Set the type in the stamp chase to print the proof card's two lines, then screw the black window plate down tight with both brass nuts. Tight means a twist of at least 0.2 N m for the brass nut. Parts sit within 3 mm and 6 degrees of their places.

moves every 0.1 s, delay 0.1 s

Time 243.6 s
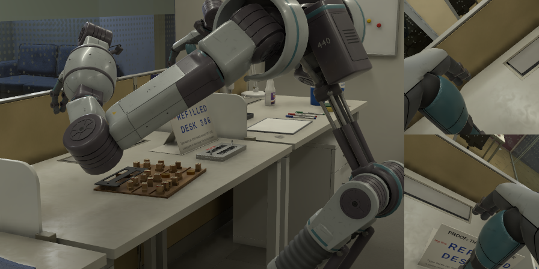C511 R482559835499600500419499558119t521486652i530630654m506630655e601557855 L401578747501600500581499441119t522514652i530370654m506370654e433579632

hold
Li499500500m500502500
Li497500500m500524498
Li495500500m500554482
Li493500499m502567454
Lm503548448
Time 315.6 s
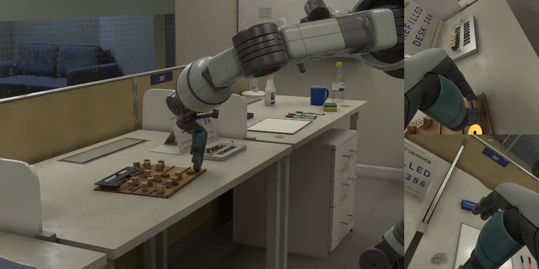C511 R581559894499600500419499559119t521486652i530630654m506630655e699557914 L496624761500600500481500402004t522460653i524426655m508445591e534524645

Lt501485496i502514496m500500496
Lm500500496
Li502514495m500500496
L500499500t502486496m500500496
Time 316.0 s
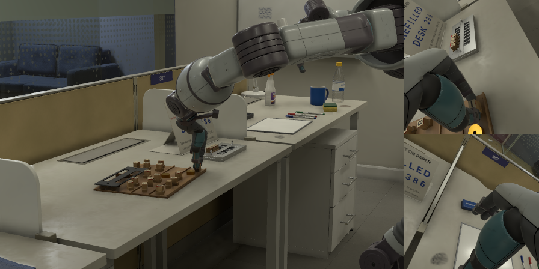C511 R581559894499600500419499559119t521486652i530630654m506630655e699557914 L495624761500600500481500402003t521459653i524426655m509446586e534524645

hold
Lm500500496
L500497500
L500492500m500500497
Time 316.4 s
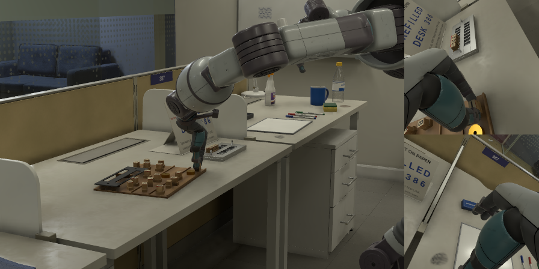C511 R581559894499600500419499559119t521486652i530630654m506630655e699557914 L496624761500600500481500402003t521459653i524427655m509445582e534524645

L500485501m500499498
L501477503
L503475512499496499500
L506478525498489499500e494492507
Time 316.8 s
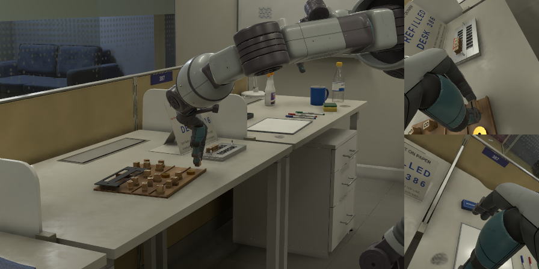C511 R581559894499600500419499559119t521486652i530630654m506630655e699557914 L496617762500600500482500402003t521459653i524427655m509444579e535522643

L509486535497483499500e489493514
L509490539497479500500e486493519
L510494540497477500500
L510495541497477501500e484503525
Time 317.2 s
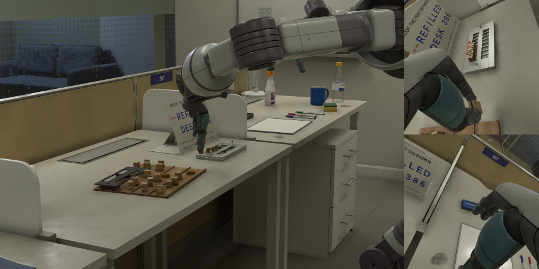C511 R581559894499600500419499559119t521486652i530630654m506630655e699557914 L499611776502600496506496400003t521459653i524427655m509444579e529520651

L511497541497476502500e484513528
L511498542497475502500e484523532
L512498547496473502500e481529543
L513497555495469503500e477529558
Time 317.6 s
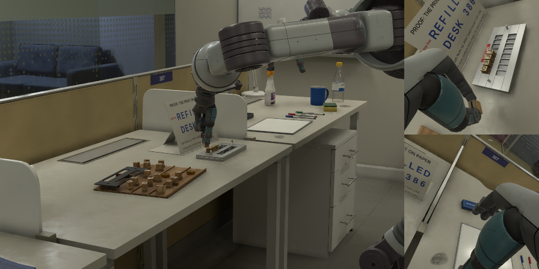C511 R581559894499600500419499559119t521486652i530630654m506630655e699557914 L503610792503600491539491409003t521459653i524427655m509444579e522527664

L515498561495465504500e474523576
L516498563494464505500e476518589
L516500559494467505500t503485496m500500499e482516592
L515503554494470505500e489515589
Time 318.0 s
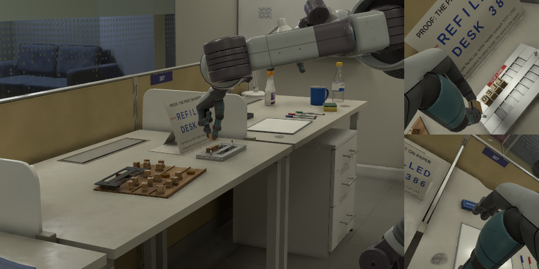C511 R581559894499600501419499559119t521486652i530630654m506630655e699557914 L509609816505599485577487438003t521459653i524427655m509444579e513535697

L512510542495478505500e496514573
L508515531496487504500e501513552
L505517517498494502500e503512530
L502515507e502508513
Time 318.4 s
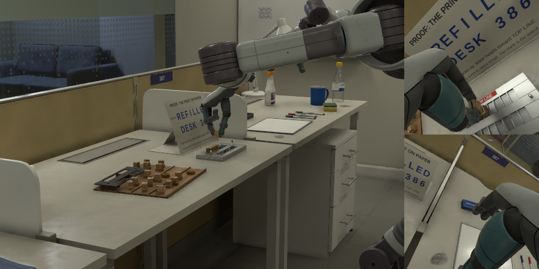C511 R581559894499600500419499559119t521486652i530630654m506630655e699557914 L513613831505598481592488461003t522459653i524426655m509444578e512540719

L500510501
hold
hold
hold
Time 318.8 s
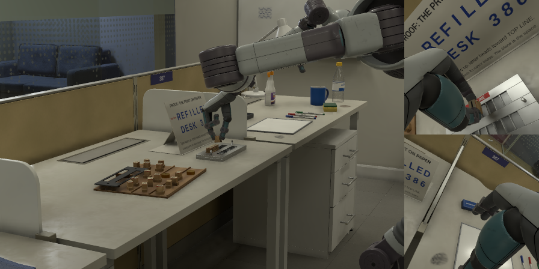C511 R581559894499600500419499559119t521486652i530630654m506630655e699557914 L513616832504598481592488462003t522459653i524426655m509444578e512541720

hold
L500501500500499501500
L500502500500499502500
L500503500500498503500
L500504499500499503500
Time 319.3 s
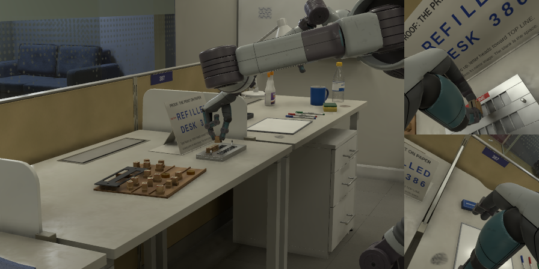C511 R581559894499600500419499559119t521486652i530630654m506630655e699557914 L513617832503598481592490463003t522459653i524426655m509444578e512542720

L500505499
L500506498
L499506499
L500507499
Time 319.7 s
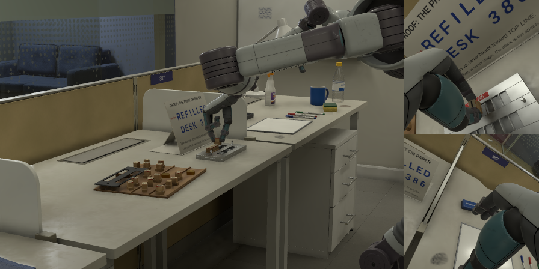C511 R581559894499600500419499559119t521486652i530630654m506630655e699557914 L513619832501598481593492464003t522459653i524426655m509444578e513543720

L500506500
L500505499
L500504500
L500504501
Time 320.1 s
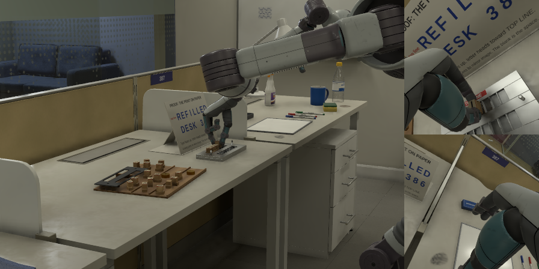C511 R581559894499600500419499559119t521486652i530630654m506630655e699557914 L513621831501598481593492464003t522459653i524426655m509444578e513544720

L499502503501500500500
L499501501506500501500
L500502497510500501500
L500503494512500501500
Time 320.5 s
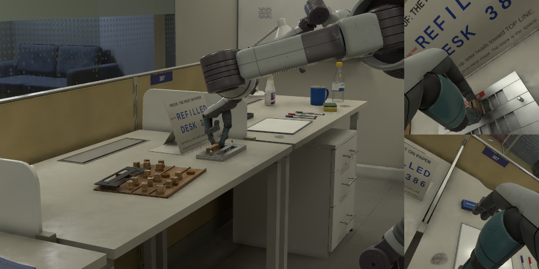C511 R581559894499600500419499559119t521486652i530630654m506630655e699557914 L513622832500599485593494463003t521459653i524427655m509444578e513546717

L499504495510500500500e501503478
L500504497507500499500
L500503499504499499500
hold
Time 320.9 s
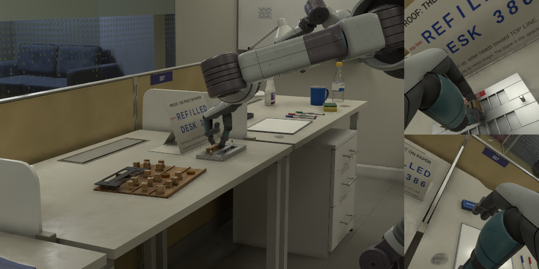C511 R581559894499600500419499559119t521486652i530630654m506630655e699557914 L513623831501600497593498463003t522459653i524427655m509444578e514547710

L500500500501500500500
hold
hold
hold
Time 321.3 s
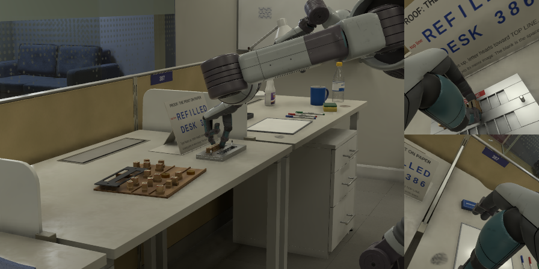C511 R581559894499600500419499559119t521486652i530630654m506630655e699557914 L513623831501600499593499464003t522459653i524427655m509444578e514547710

Lt501492498i501507498
Lt501500500i500501500
Lt500501500i500499500
hold
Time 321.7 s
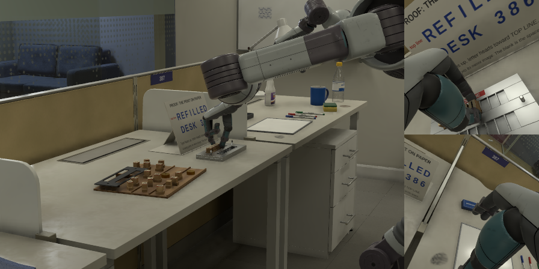C511 R581559894499600500419499559119t521486652i530630654m506630655e699557914 L513623831501600499593499464005t522461654i524426655m509444578e514547710

Lt500501500i500499500
Li500499500
Lt500505500i499495500m500500501
Lt500506500i499494500m500500502
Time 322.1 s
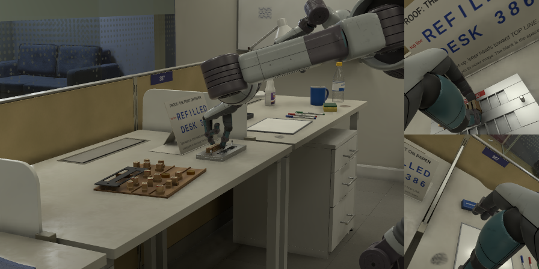C511 R581559894499600500419499559119t521486652i530630654m506630655e699557914 L513623831501600499593499464008t521463654i524423655m509444578e514547710

Lt500504500m500501509
Lt500501500m500501506
Lm500501509
Lt500499500m500500507
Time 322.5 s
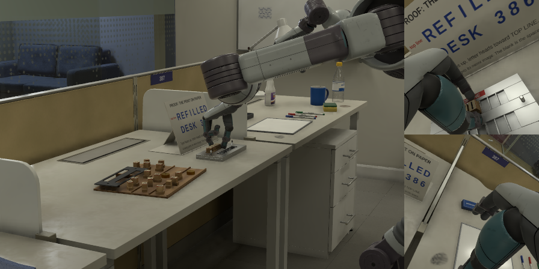C511 R581559894499600500419499559119t521486652i530630654m506630655e699557914 L513623831501600499593499464014t521467654i523418655m509446586e514547710

Lm500500506
hold
hold
Lm500500501
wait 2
L500494500
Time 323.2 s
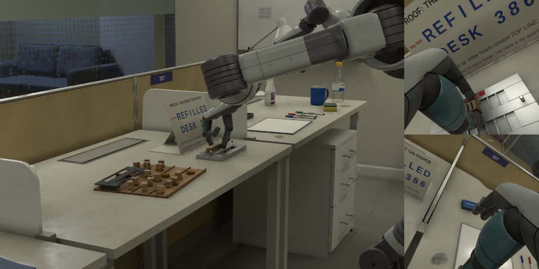C511 R581559894499600500419499559119t521486652i530630654m506630655e699557914 L513623831501600499593499464013t521466654i523418655m509446593e514547710

L500486499
L498478495
L494475487500501500500e497484484
L486479471500505500500e499480464
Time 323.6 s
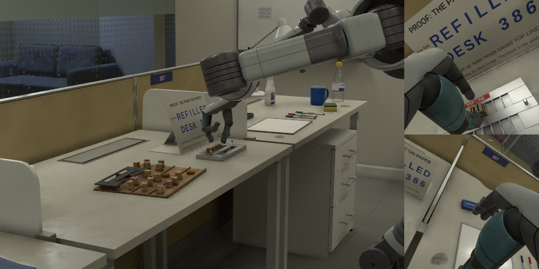C511 R581559894499600500419499559119t521486652i530630654m506630655e699557914 L512616829501600499593499463013t521466654i523418655m509446593e513544707

L478485456500509500500e504481444
L473493442500514499500e511481427
L469497435500518499500e517478420
L467500432500520499500e523478419
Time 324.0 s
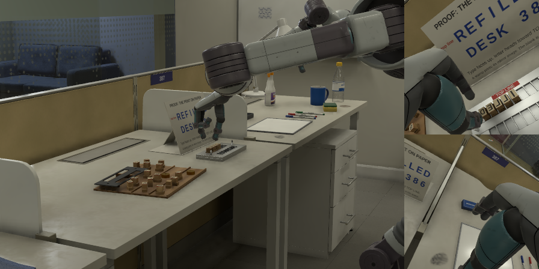C511 R580559894499600500419499559119t521486652i530630654m506630655e700557914 L502612808500600498585499447013t521466654i523418655m509446593e517535680

L468500433500520499500e528479423
L468500433501519499500e531479431
L468500433501519500500e532479439
L469501434501519500500
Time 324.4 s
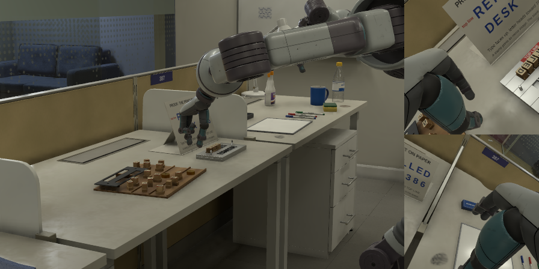C511 R581559894499600500419499559119t521486652i530630654m506630655e700557914 L489612781500600499567499426013t521466654i523418655m509446593e529527653

L469501437500518499500
L470501440500517499500
L471500443500517499500
L472500444501517499500
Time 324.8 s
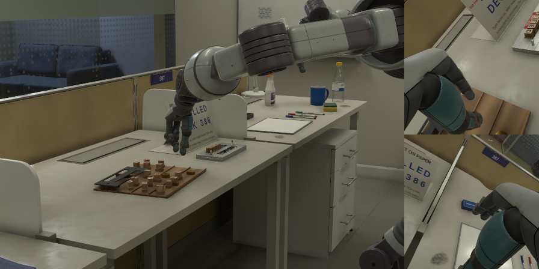C511 R581559894499600500419499559119t521486652i530630654m506630655e699557914 L478612757500600499547499412013t521466654i523418655m509446593e539522638

L473500444501516499500
L473501444500516500500
L472503443499516500500
L472504443499516500500
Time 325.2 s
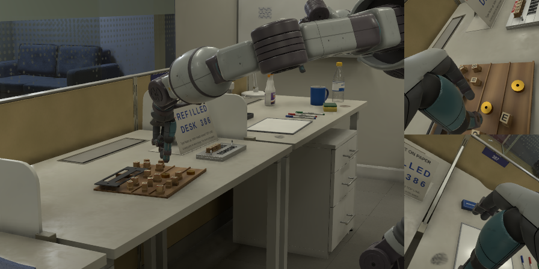C511 R581559894499600500419499559119t521486652i530630654m506630655e699557914 L467612734500600500526500403013t521466654i523418655m509446593e545521632

L476508450500512499500
L481512461500507499500
L489514477499503500500
L495512490
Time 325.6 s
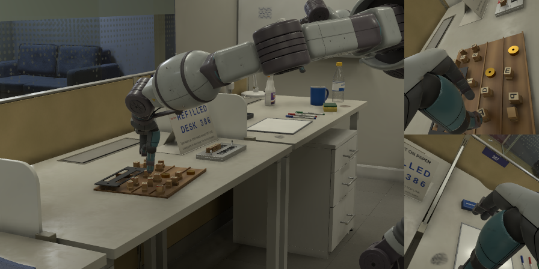C511 R580559894499600500419499559119t521486652i530630654m506630655e699557914 L459616718500600501514501401013t521466654i523418655m509446593e545522632

L499508498
hold
hold
hold
L502503503
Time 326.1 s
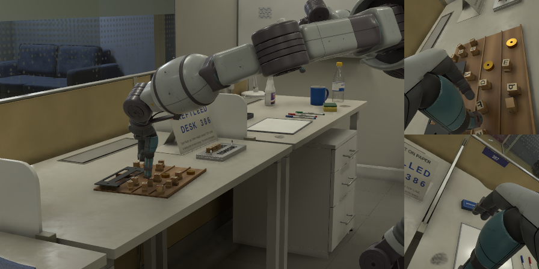C511 R581559894499600500419499559119t521486652i530630654m506630655e699557914 L459618717500600500514500401013t521466654i523418655m509446593e544522632

L504506505e497497502
L503510505e496499504
L500511502
L501513500
